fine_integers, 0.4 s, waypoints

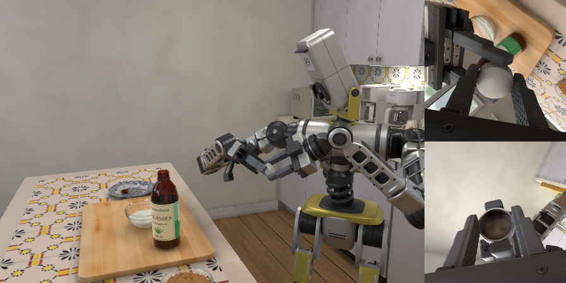R 419 -139 249, 50 84 -19, -74 31 -60, 38. L 417 -128 255, 8 -85 -52, 67 43 -60, 38. Camera 1367 199 568, -86 -46 -22, -47 88 -2
41879,-13928,24903,-13220,11761,2734,3766,41746,-12787,25525,8299,22820,-12282,3827

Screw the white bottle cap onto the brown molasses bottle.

41890,-13920,24899,-13215,11759,2725,9520,41734,-12787,25547,8296,22825,-12295,2839
